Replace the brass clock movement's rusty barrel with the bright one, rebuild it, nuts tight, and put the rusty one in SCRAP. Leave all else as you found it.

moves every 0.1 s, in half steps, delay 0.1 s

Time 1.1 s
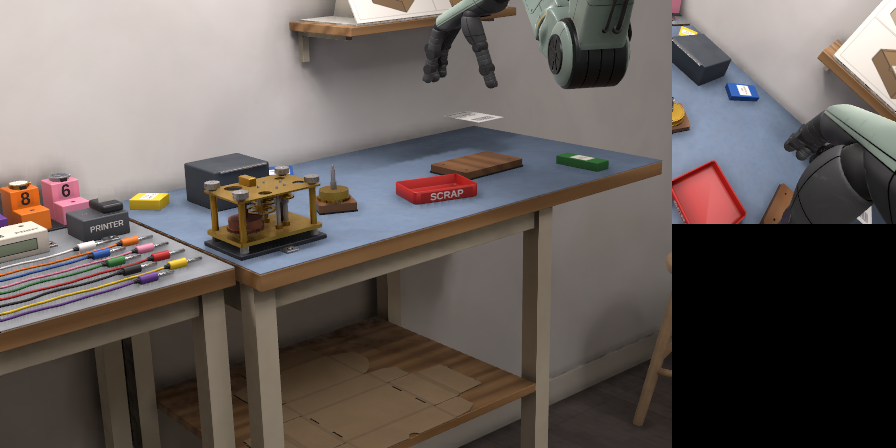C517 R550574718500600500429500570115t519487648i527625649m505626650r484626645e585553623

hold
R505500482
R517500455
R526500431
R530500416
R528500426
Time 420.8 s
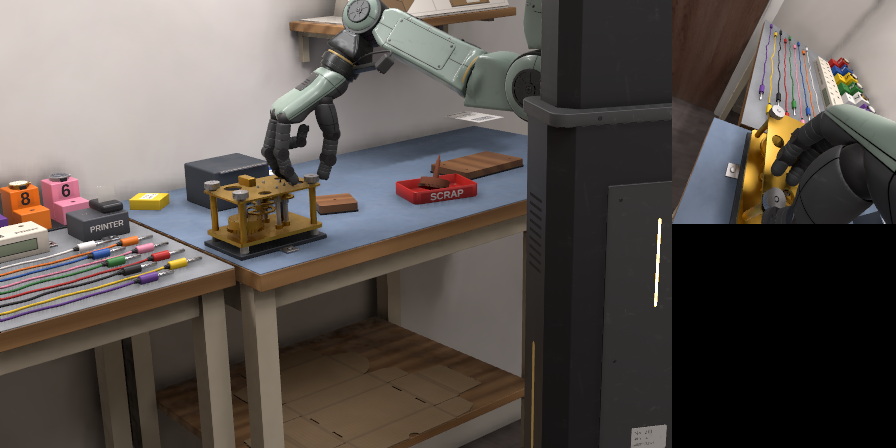C517 R480600654500600500405500469034t518528649i531581650m508582650r487548580e569562611

R489500466t502504499
R475500470t503506499
R461502483t502508499
R459500505t500508499
R468500526t498506499
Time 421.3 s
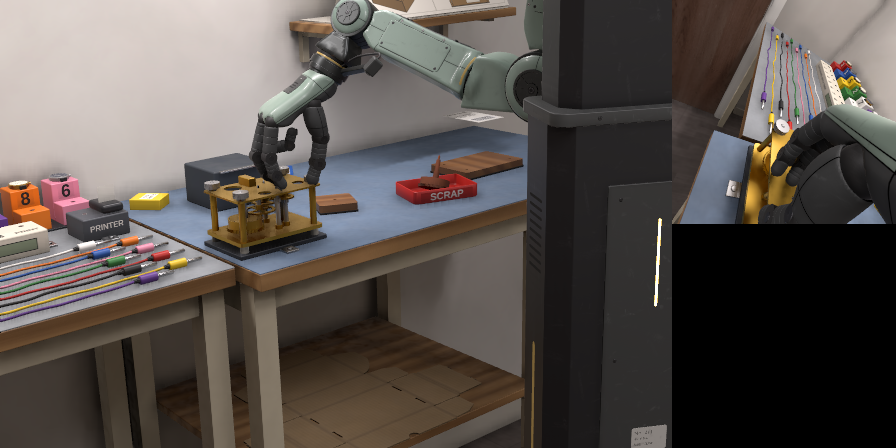C517 R475600648500600500405500469031t523531649i531581650m508581649r487548580e568562610

R485502540t495503499
R505500541t496500499
R525500530t498497500
R536498513t500496501
R539500492t501495501
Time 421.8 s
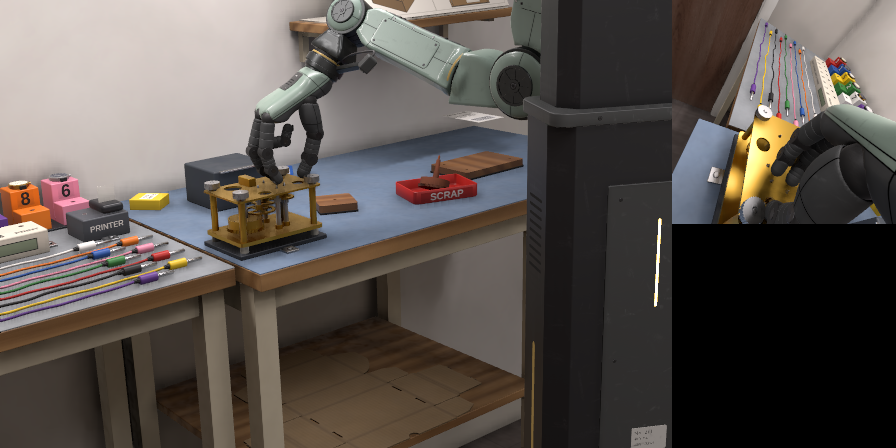C517 R475600657500600500405500469028t518535648i531581650m508582650r487548580e564561615

R532502474t502495502
R517504461t504495501
R496502457t506498501
R475502466t506502500
R460502481t504505500
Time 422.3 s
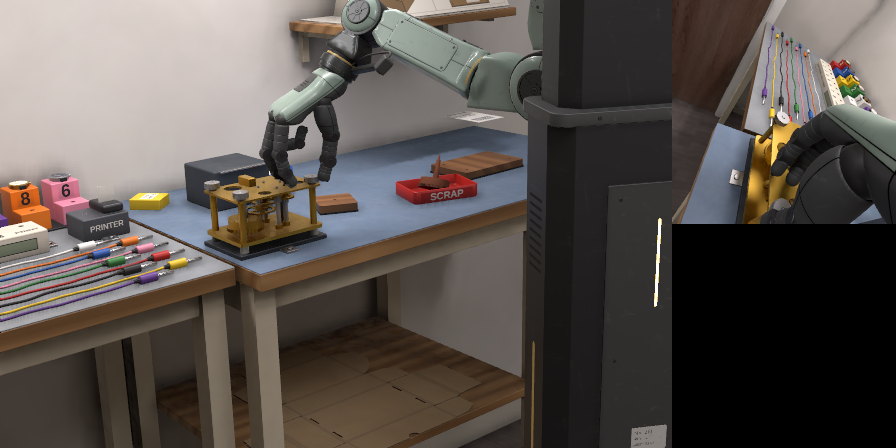C517 R479600649500600500405500469038t520525650i531581650m508582650r487548580e570562610

R459500505t501506499
R468500526
R488502539t496503499
R505500544t494501499
R526500532t494498500
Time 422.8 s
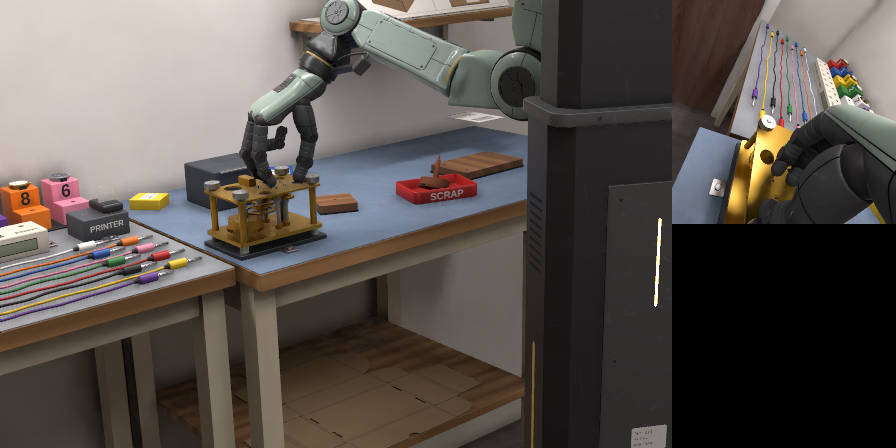C517 R472600653500600500405500469027t523536648i531581650m508582650r487548580e564561614

R540500515t495494501
R541500493t498494501
R536502481t501493502
R531504485
R523506496500492500500t505499501i500499500m500498500
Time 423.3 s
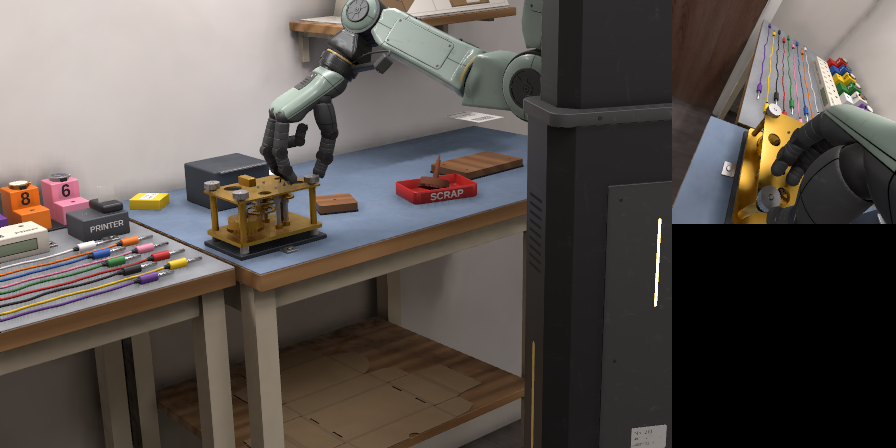C517 R481600655500600500405500469033t516530649i531581650m508582650r487548580e568562612

R510502503500460500500t502503500
R501500503501428498500
R496500503499414497500
R496500503498414499500t501503500i500497500m500498500
R500498500498446499500t500506500i500494500m500495500
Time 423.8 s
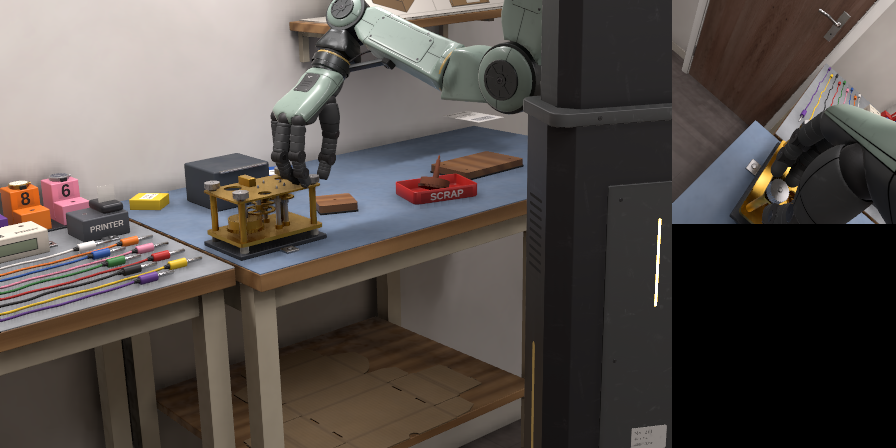C517 R482601655500600501434500425029t519532649i531580650m508580650r487548580e561560620

R501498498498480499500t500506500i500494500m500495500
Rt500506500i500494500m500495500
R502500501500502500500t500506500i500494500m500495500
Rt500500499i500498500m500495500
R499500502500500500500t501503499i499496499m500499500
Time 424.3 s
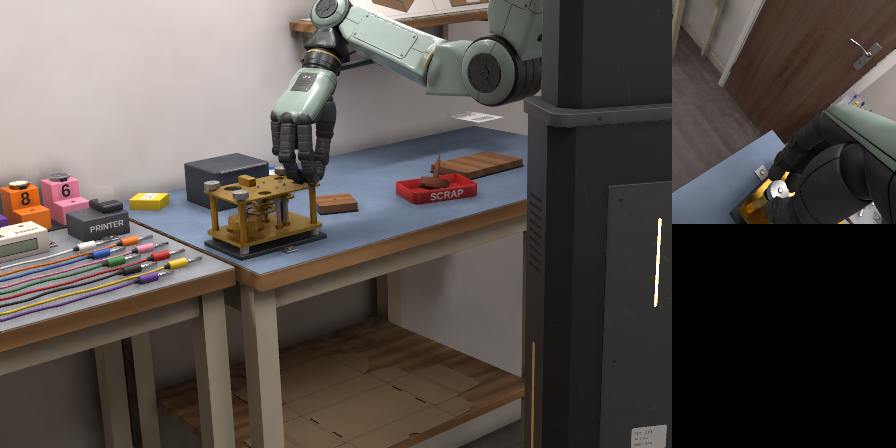C517 R483601655500600500447500415016t519538650i532573651m508573650r487548580e555558625

Rt502512496i498492497m500496497r500500498
Rt503522494i498488496m500492496r500500496
Rt503528491i497485495m500489495
Rr500500496
Ri497484494m499489495r500500497
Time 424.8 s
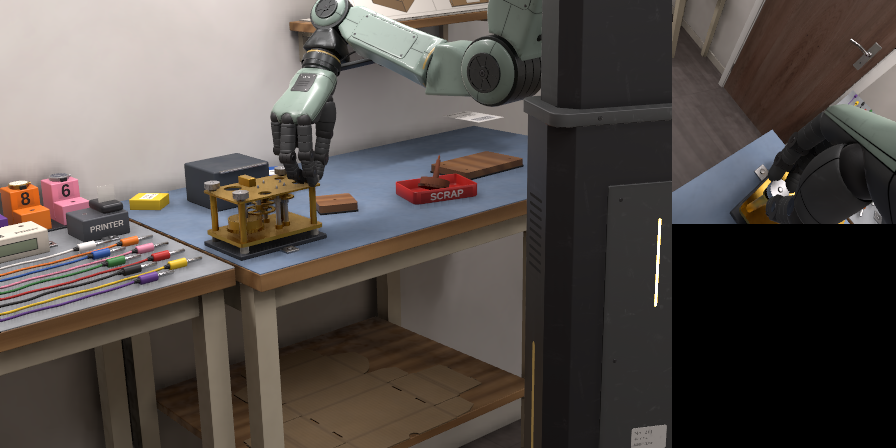C517 R482601655500600500447500415013t519541649i531573651m508572649r487548576e555558625

Rr500500497
R500500500500508500500r500501497
R500500500501542498500
R501500498501578498500r500501497
R501500498502590501500
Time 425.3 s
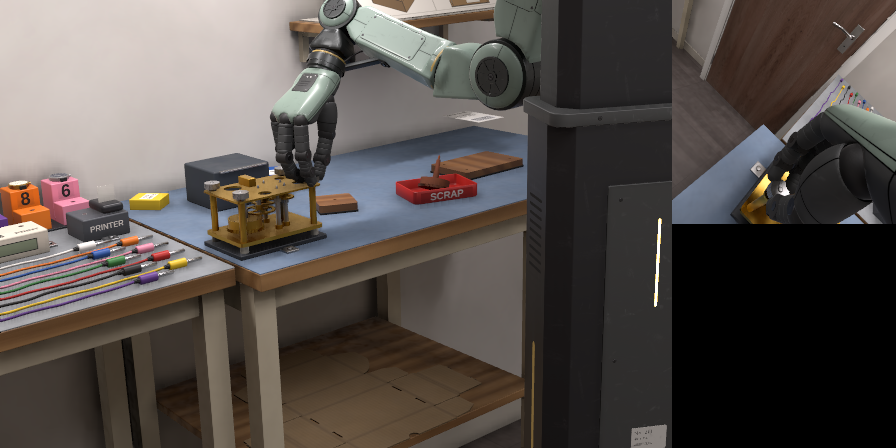C517 R483601655501600500430500429012t519541649i532572650m508572649r487549571e558559622

R501500498501586503500r500501497
R500500500501556503500
R499500502502522501500t507525491r500502498
R499500502500504500500
hold
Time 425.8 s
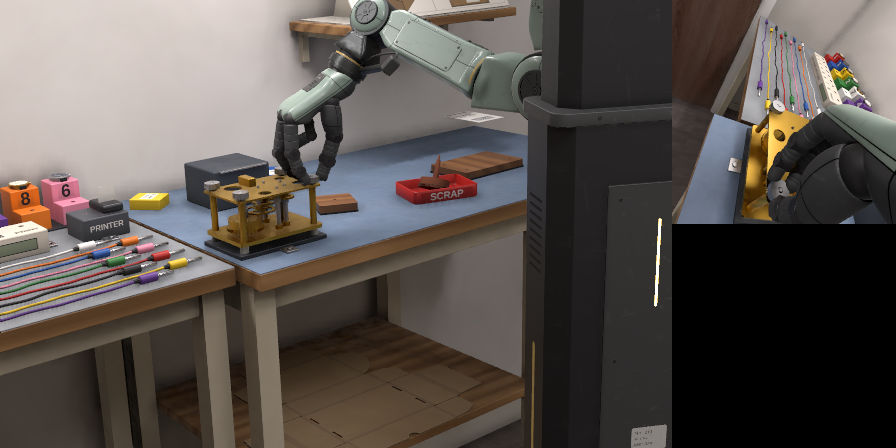C517 R483601655500600500404500473012t516540649i532572650m508573649r487551567e571562609

R500500500500502500500
R500500500500524500500
R498500499500554500500t509526491
R498498499502550501500
R498498499502524501500
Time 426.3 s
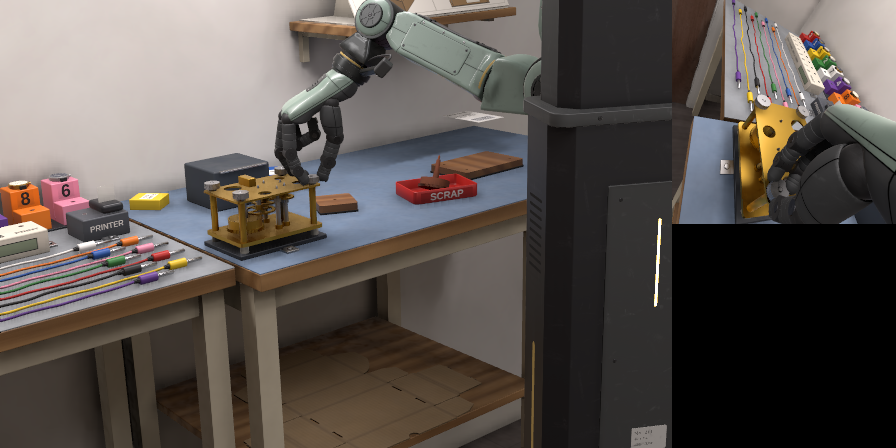C517 R483601655500600499400500498011t515541649i532571650m507571649r487552567e574562606

hold
Rt511526491
hold
R498500499500516500500
R498500499500540500500
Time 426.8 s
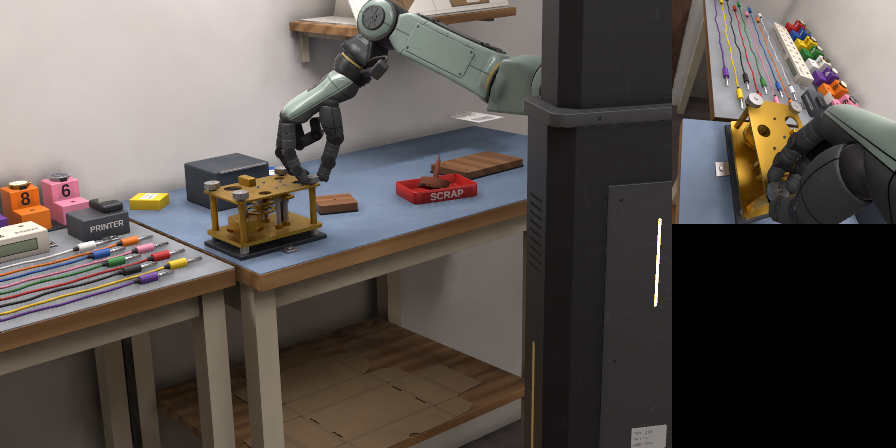C517 R483601655500600500400500505011t515540649i532571650m507571649r487552567e577562604

R498498499500544500500t512526490
R499498502502526501500
hold
hold
R499500502500524500500
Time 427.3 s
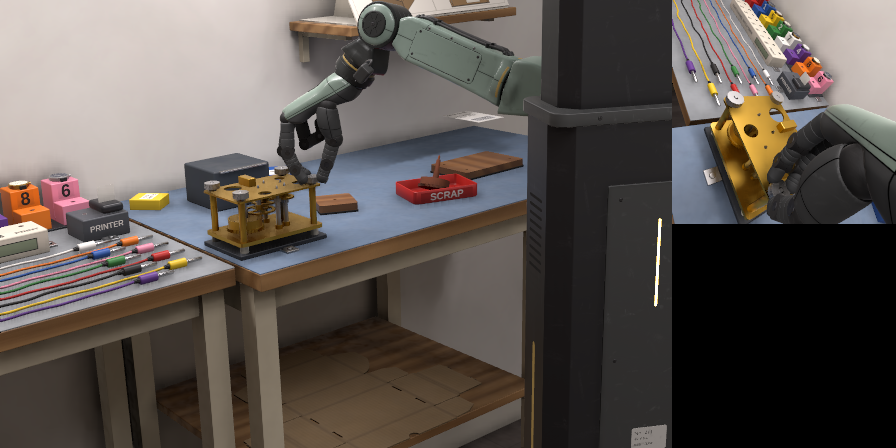C517 R483601654500600500404500529011t518541648i532570650m507572649r487552567e581562600

R499500502500546500500
R499498502500534500500
R499498502500514500500
hold
hold
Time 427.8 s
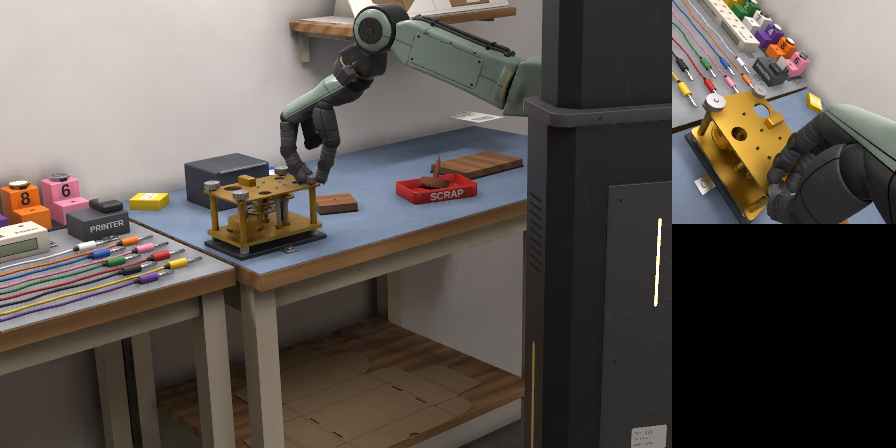C517 R483601654499600500413500549011t518541648i532569650m507573649r487552567e583562599

R500500504501524498500
R499500502501548498500
R499498502500558500500
R500500504500558500500t512526491i496489496m500487495
R500498504501540498500
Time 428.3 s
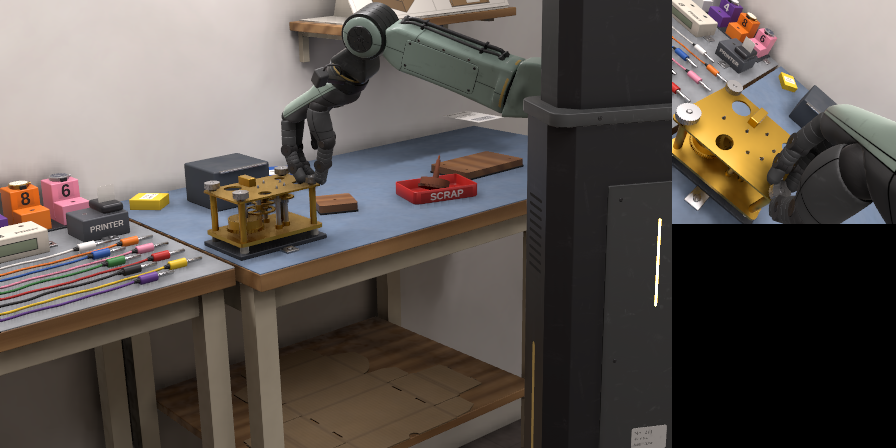C517 R482601654499600500434500575011t515541648i532568649m508574650r487552567e583562600

Rt515526490m499486494
R503500504500506500500
hold
hold
R503500504499528497500t517527490
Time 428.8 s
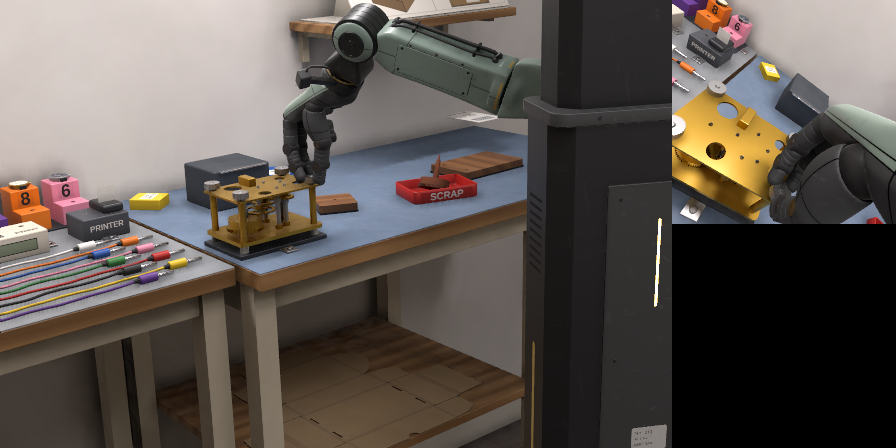C517 R482601654499600500444499583011t515541648i531568650m507574650r487552567e582562601

R503500504499554497500
R503500504501546498500
R506500506t511525490m500484493
Rt493517493i499492497m500487495
hold
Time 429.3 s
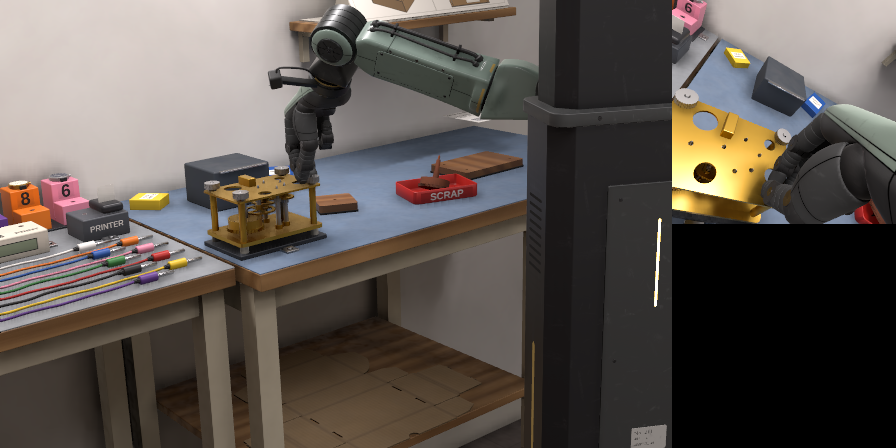C517 R481601654499600501468499595000t532551646i529565648m508573650r487552567e577562603

Rt494515494
R511502501t493508496i499497498m500492495r500499502
R511502501499500497500t490493500i500508500m500501498r500497507
Rt489480503i500516502m500510500r500498508
R511502501499502497500t489477503i501518502m500511500r500500508
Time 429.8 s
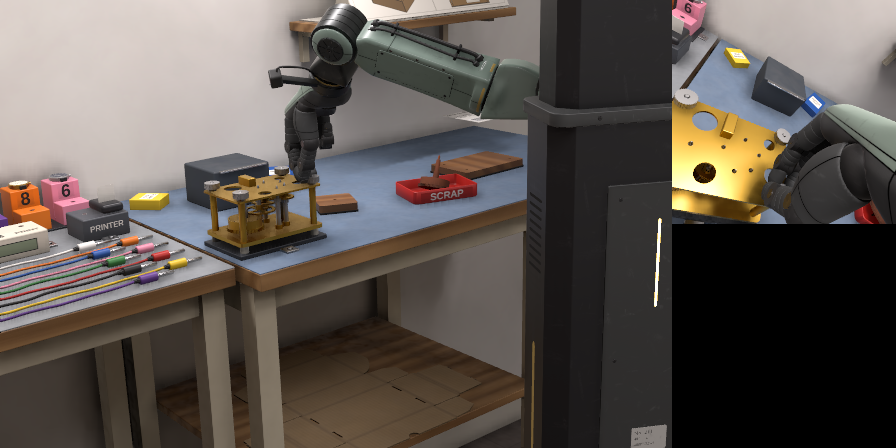C517 R481600654499600500468499595005t529548646i530569648m508575649r487549572e577562603

Rt489478503i500512501m500510501r500499506
Rt495490501i500505500m500504501r500499504
Rt499499500m500501500
R499500497t501503500m500499500
R501486498
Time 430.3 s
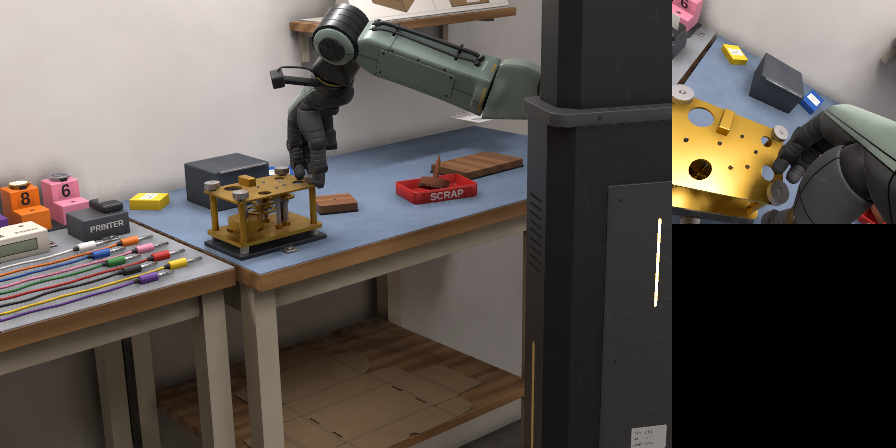C517 R482601654500600500469500595040t518526649i531585650m508585650r487549579e577562603

R502468501t501500500i500501500m500501500
R504458502500494500500t501496500i500504500m500504500
R507454504500486500500t501493500i500508500m500508500
R515442506500472500500t500490500i500510500m500510500
R524428511500458500500t500489500i500510500m500510500
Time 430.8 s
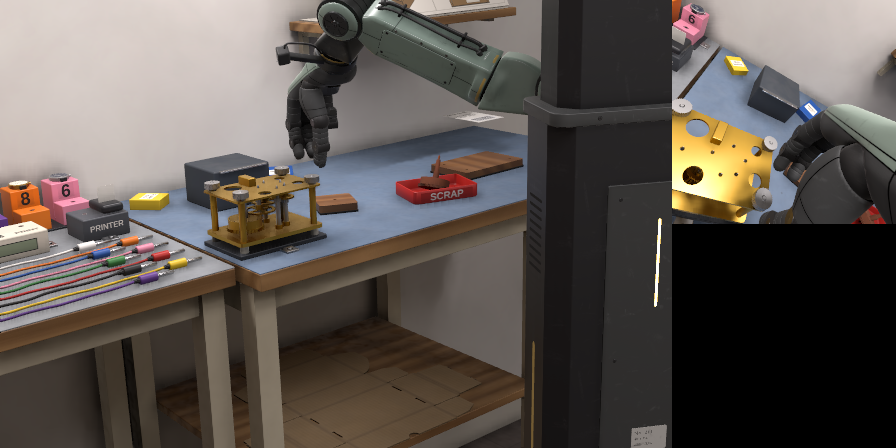C517 R484591655500600500461500592049t520522649i531591650m508591650r487549579e576562603

R531416515500450500500t500489500i500510500m500510500
R531412515500448500500t500489500i500511500m500511500
R527416513500450500500t500489500i500511500m500511500
R525426513501454498500t500489500i500511500m500511500
R518444510499466497500t500489500i500510500m500511500
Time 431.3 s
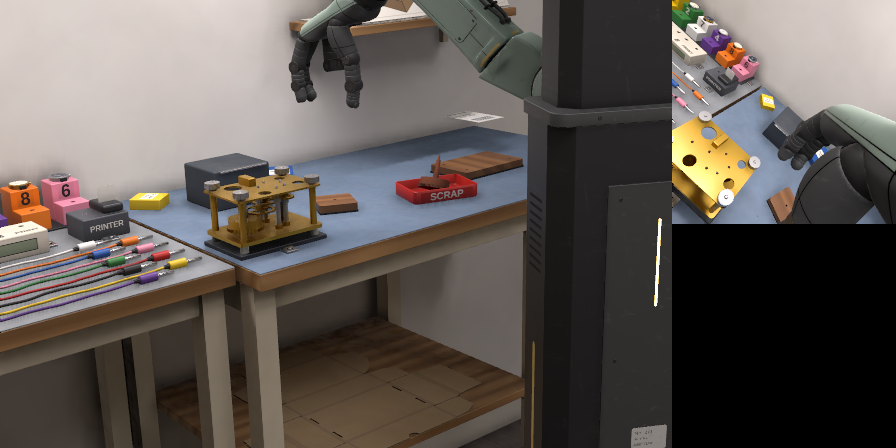C517 R491568658499600500424499565084t519505649i531608650m508608650r487549579e576562604

R512464507498478499500t500489500i500510500m500511500
R507482504498488499500t500490499i500510500m500510500
Rt500492498i500508499m500508500
R500498500
hold
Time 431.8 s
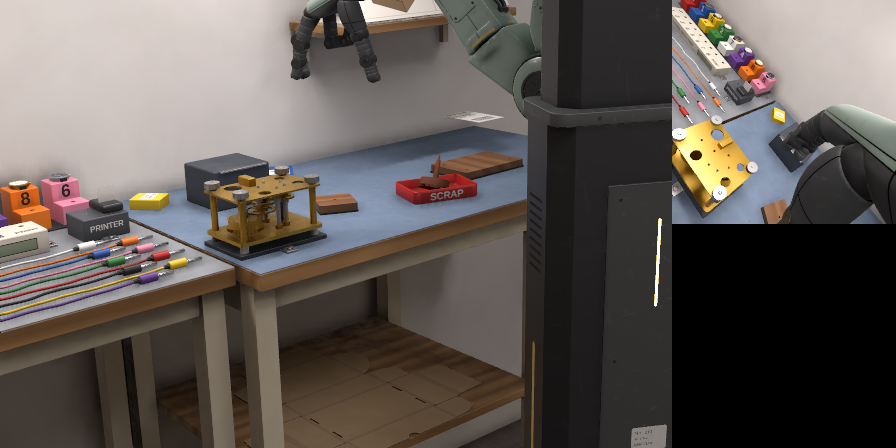C517 R494561659500600500415500552115t519489648i531625649m508624650r487549579e571562608

hold
hold
Rt501500500
hold
hold
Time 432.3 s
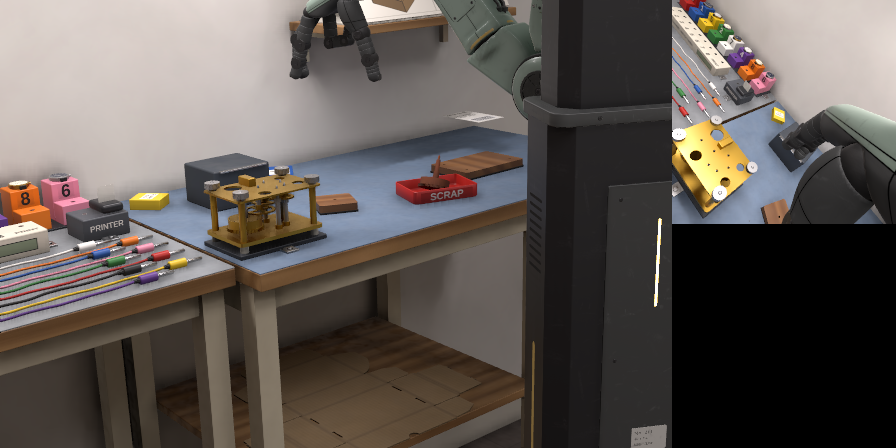C517 R494561659500600500415500552115t519487647i531625649m508625650r487549579e571562608

hold
hold
hold
hold
hold
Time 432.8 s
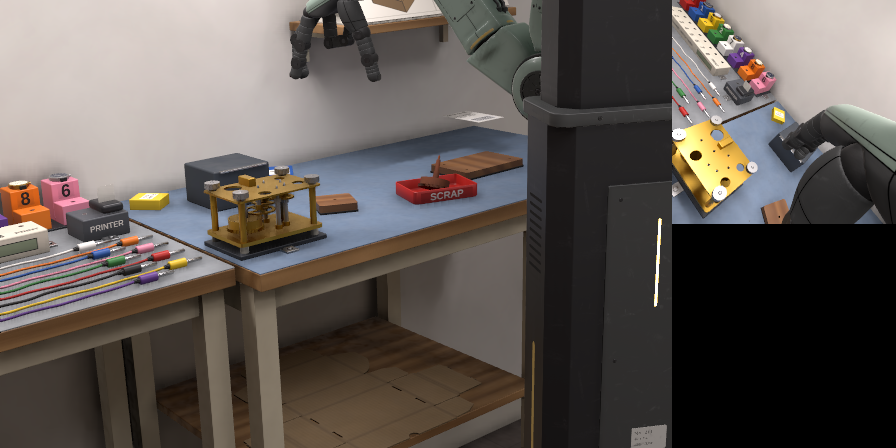C517 R494561659500600500415500553115t520487647i531625649m508625650r487549579e571562608

done
